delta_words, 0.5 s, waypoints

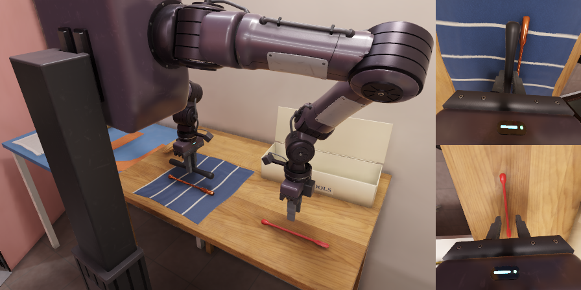R 180 580 659, 0 100 1, 55 0 84, 31. L -128 596 938, 0 100 1, -59 1 -81, 17. Base. Camera 659, -3 48 88, 100 5 0

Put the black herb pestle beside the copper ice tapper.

R right 0 L left 23 down 40 near 51 tipaway 0 close 17 B500500500
